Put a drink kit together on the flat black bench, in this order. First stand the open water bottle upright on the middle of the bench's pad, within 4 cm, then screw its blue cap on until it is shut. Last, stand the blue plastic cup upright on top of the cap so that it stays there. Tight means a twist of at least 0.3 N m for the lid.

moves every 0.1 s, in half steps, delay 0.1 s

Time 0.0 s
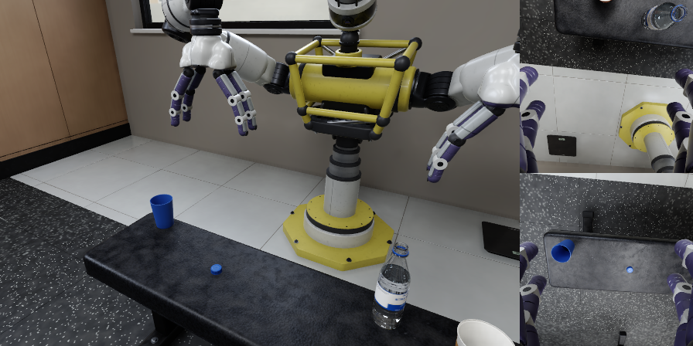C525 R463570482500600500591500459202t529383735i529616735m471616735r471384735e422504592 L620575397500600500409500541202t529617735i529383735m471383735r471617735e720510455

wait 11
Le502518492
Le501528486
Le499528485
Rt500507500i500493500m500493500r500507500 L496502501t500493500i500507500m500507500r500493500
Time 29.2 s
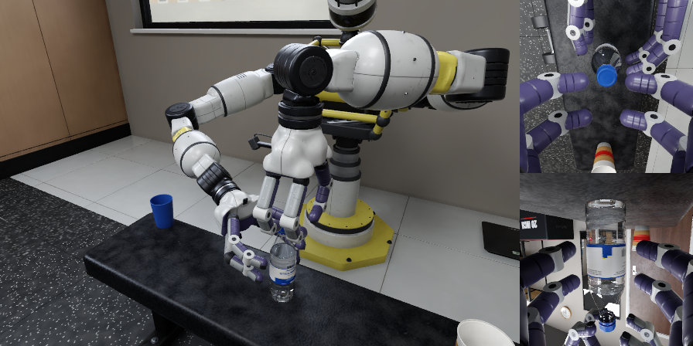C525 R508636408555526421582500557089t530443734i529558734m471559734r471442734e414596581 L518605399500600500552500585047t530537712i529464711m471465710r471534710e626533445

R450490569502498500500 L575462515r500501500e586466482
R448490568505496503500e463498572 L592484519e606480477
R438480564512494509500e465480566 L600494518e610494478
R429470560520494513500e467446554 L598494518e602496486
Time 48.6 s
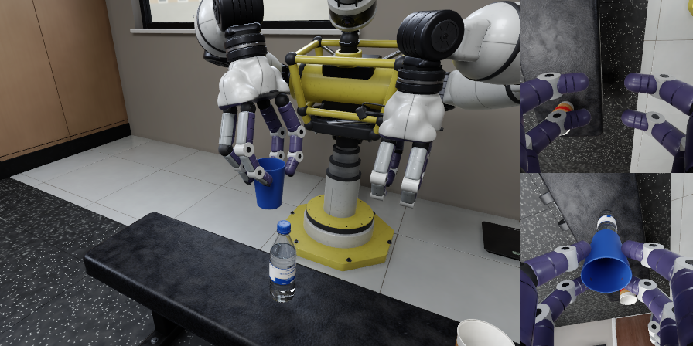C525 R503578411518597482573500569044t530465734i529535734m471535734r471465734e467522540 L577594411500600500552500585046t530536711i529464710m471465710r471536711e690526440

R528508476
R538518466
R539526464
R526530475
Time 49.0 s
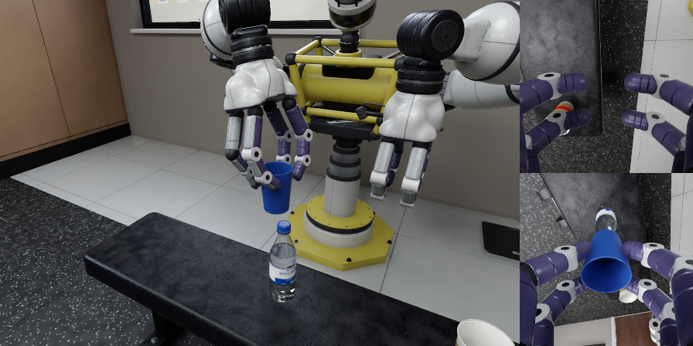C525 R508579407519597482573499569044t530465734i529535734m471535734r471465734e475524536 L577594411500600500552500585046t530536711i529464710m471465710r471536711e690526440

R508530490
R498522498
R500516500
R500510500t500505499i500494499
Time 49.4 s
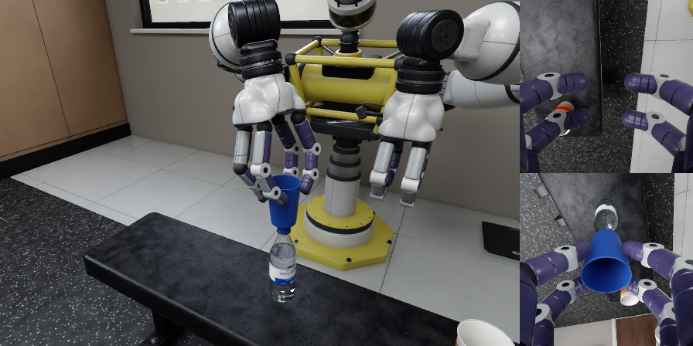C525 R511586403518597482573500569044t530465734i529535734m471535734r471465734e479527533 L577594411500600500552500585046t530536711i529464710m471465710r471536711e690526440

L500500500
hold
hold
R500502500t500502499i500497499m500497499r500503499
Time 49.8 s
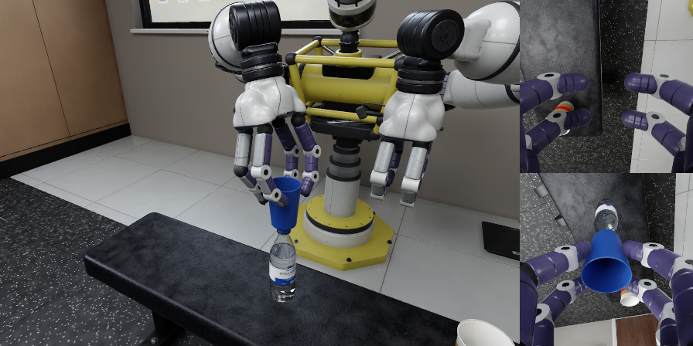C525 R511586403518597481573500569044t530466734i529535734m471535734r471465734e478528533 L577594411500600500552500585046t530536711i529464710m471465710r471536711e690526440

R500500500t500499500i500499500m500499500r500500501
Rt500498500i500502500m500502500r500498500
Rt500496500i500504500m500504500r500496500
Rt500489500i500512500m500511500r500489500
Rt500477500i500524500m500523500r500476500
Ri500520500r500480500
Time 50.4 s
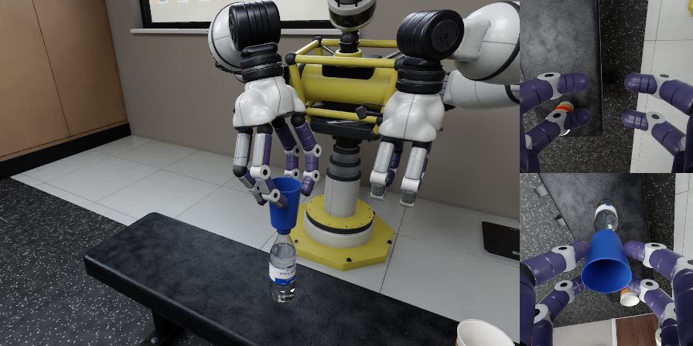C525 R511586403518597481573500569055t530460734i529540734m471540734r471460734e478528533 L577594411500600500552500585046t530536711i529464710m471465710r471536711e690526440

R500498500i500512500r500488500
R497486503m500504500
R494470507
R492456508
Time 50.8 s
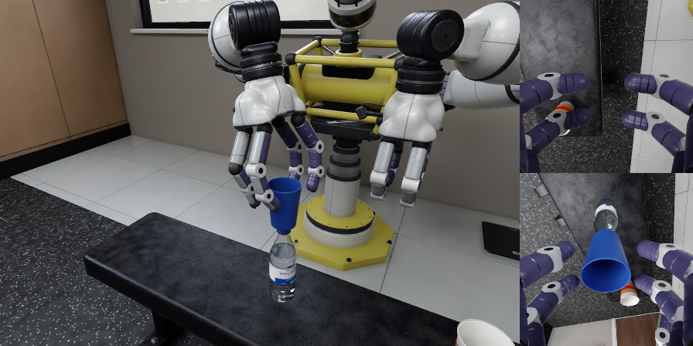C525 R511585404518597481573500569093t530440734i529559734m471559734r471441734e478527534 L577594411500600500552500585046t530536711i529464710m471465710r471536711e690526440

R490448510
R490446510
R491446512
R492444519
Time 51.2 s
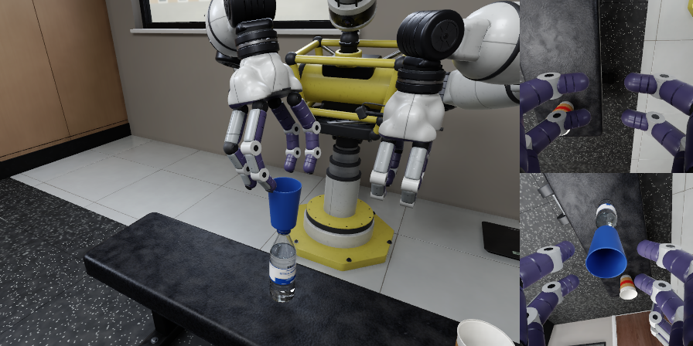C525 R509574406518596481573500568093t530440734i529559734m471559734r471441734e478522535 L577594411500600500552500585046t530536711i529464710m471465710r471536711e690526440

R490442526
R494452536e474462525
R496462536
R496474528
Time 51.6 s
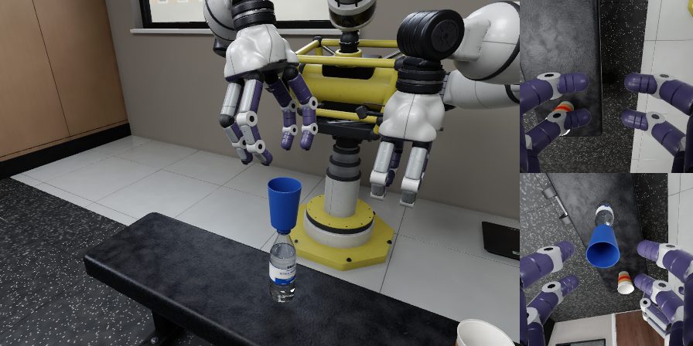C525 R507562411517597481573500568093t530440734i529559734m471559734r471441734e475515539 L577594411500600500552500585046t530536711i529464710m471465710r471536711e690526440

R498486520
R500494510
hold
R500500500
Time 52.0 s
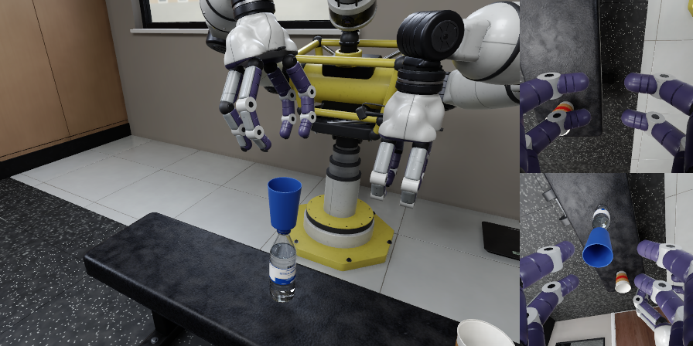C525 R507558416517597480573501568094t530440734i529559734m471559734r471441734e470511543 L577594411500600500552500585046t530536711i529464710m471465710r471536711e690526440

hold
hold
hold
hold
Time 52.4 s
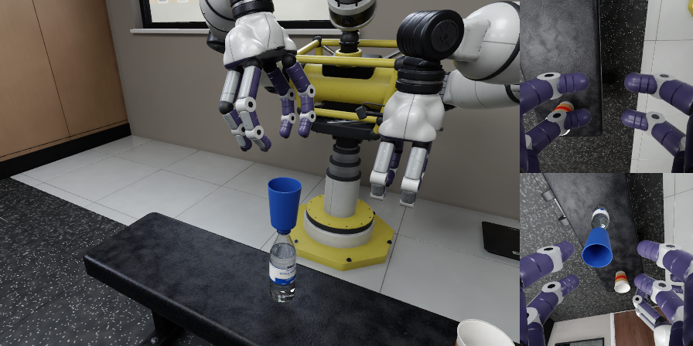C525 R507558416518597481573500569094t530440734i529559734m471559734r471441734e471511543 L577594411500600500552500585046t530536711i529464710m471465710r471536711e690526440

hold
hold
hold
hold
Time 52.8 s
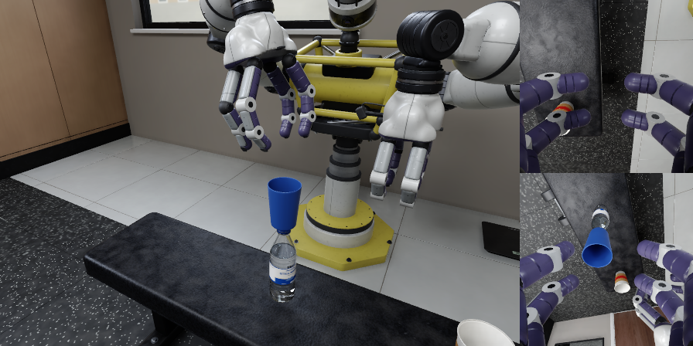C525 R507558416518597481573500569094t530440734i529559734m471559734r471441734e471511543 L577594411500600500552500585046t530536711i529464710m471465710r471536711e690526440

hold
hold
hold
hold
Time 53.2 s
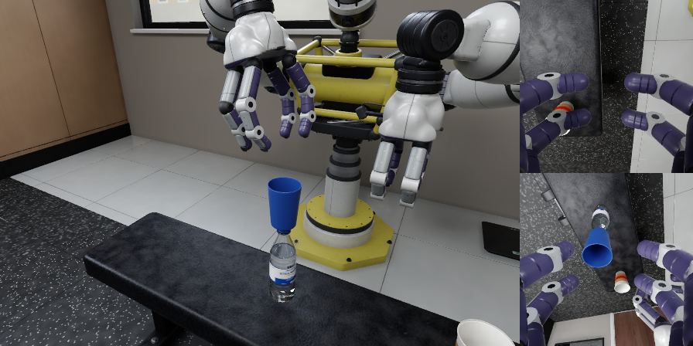C525 R507558416518597481573500569094t530440734i529559734m471559734r471441734e471511543 L577594411500600500552500585046t530536711i529464710m471465710r471536711e690526440

done
